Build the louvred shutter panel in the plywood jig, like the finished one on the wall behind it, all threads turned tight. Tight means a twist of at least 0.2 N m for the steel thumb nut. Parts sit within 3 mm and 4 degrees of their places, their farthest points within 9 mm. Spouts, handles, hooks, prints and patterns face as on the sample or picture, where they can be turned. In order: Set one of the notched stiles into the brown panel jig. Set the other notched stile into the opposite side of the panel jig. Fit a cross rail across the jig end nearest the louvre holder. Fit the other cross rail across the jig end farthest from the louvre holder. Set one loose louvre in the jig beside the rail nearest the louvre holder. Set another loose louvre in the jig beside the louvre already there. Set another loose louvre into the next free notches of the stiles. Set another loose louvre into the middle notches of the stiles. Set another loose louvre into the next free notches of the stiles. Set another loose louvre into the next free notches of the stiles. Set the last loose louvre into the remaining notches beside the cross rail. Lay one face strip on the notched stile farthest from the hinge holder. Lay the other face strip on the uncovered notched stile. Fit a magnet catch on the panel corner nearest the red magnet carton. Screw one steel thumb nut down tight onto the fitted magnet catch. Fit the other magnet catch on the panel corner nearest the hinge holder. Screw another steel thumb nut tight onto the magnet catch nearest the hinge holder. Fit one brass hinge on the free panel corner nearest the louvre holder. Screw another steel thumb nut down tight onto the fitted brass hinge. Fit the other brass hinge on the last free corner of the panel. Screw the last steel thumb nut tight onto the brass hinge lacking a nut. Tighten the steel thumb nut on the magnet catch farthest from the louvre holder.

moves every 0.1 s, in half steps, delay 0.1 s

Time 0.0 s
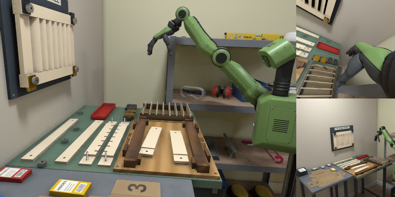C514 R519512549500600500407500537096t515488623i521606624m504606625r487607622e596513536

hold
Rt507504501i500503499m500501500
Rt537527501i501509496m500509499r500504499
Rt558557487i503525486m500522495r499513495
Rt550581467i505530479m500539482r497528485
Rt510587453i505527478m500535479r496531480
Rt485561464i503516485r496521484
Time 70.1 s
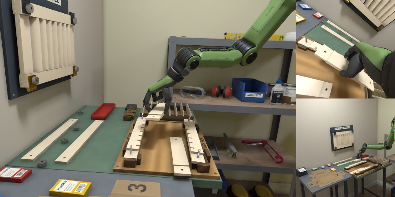C514 R514561455504600501404504527042t515518624i523575625m506575625r490542556e602506484

R504474547502538494500
R502476545501536496500
R502476545503536497500
R502476545503538499500
R503476543503538499500
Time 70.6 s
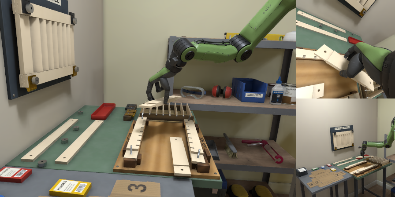C514 R515555468508600499419507558042t515518624i523575625m506575625r490542556e598502489

R504478541503538499500
R504478541503538499500
R504478541504536499500
R504480539504536501500
R504480539504538501500
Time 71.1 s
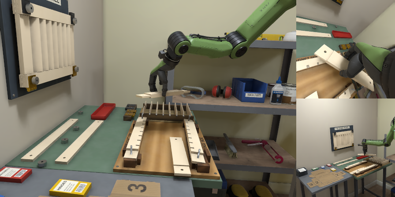C514 R516549479508600499445505583042t515518624i523575625m506575625r490542556e594499491

R504478539506538500500
R504478539506536500500
R505480537506536502500
R507480538506538502500
R507478536508536502500
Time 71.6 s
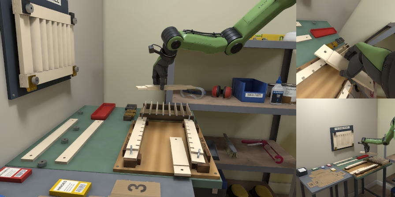C514 R517544489506600501477500597042t515518624i523575625m506575625r490542556e590495492

R507478536508536502500
R507480532508532502500
R507486525506526502500
R506490514504516501500
hold
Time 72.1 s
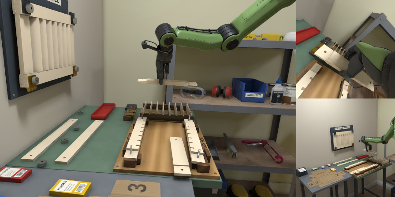C514 R519539497505600505506494600042t515518624i523575625m506575625r490542556e586492492

hold
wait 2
R500500500
R500506500e500506500
R500520500e500520500
R500534500e500534500
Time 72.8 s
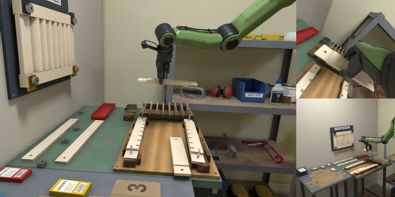C514 R519540498505600506507494600042t515518624i523575625m506575625r490542556e586492492

R500546500e501542498
R500552500e501544498
R501548498e501544498
R501542498e500542500
R501542498e500542500
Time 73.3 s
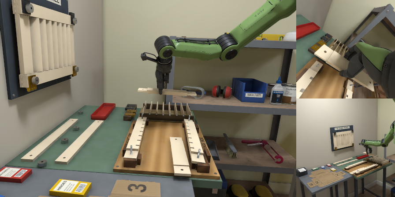C514 R519552498505600505507494600042t515518624i523575625m506575625r490542556e586503492

R500544500e500542500
R500540500e500542500
R501540498e500542500
R501542498e500542500
R501540498e498542499
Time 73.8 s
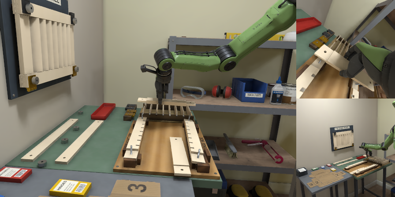C514 R519564498505600505507494600042t515518624i523575625m506575625r490542556e586515492

R500532500e497540501
R498518499e497526501
hold
hold
R502498501
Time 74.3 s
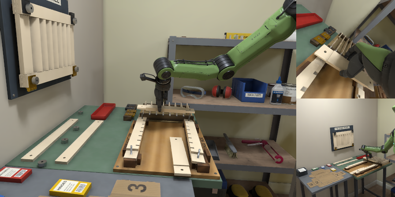C514 R519571497505600506507494600042t515518624i523575625m506575625r490542556e586523492

hold
hold
R501490492500492500500
R501480484499480497500
R501472477499470497500
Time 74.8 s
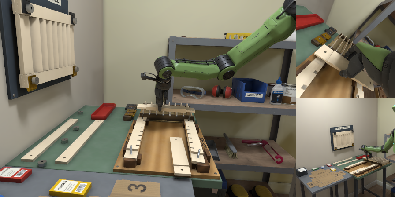C514 R519569496505600506503494600042t515518624i523575625m506575625r490542556e586523492

R501470471499466497500
R503476465499464497500
R508486461497462495500
R512494456497462495500
R513498454497464497500
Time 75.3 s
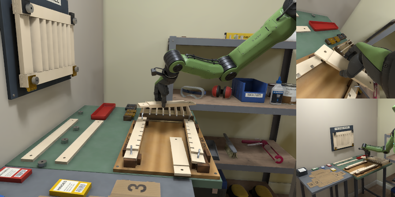C514 R520563488506600506470496595042t515518624i523575625m506575625r490542556e590524496

R513500454497464497500
R513500454497462497500
R513500452497462497500
R511500451496464499500
R511500451496464499500
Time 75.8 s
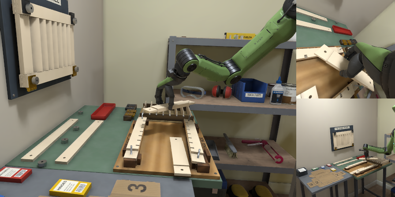C514 R523563475506600506438500579042t515518624i523575625m506575625r490542556e595528496

R513500452496464499500
R514500450498462499500
R512500449497462501500
R510502449497462503500
R510504451497464503500
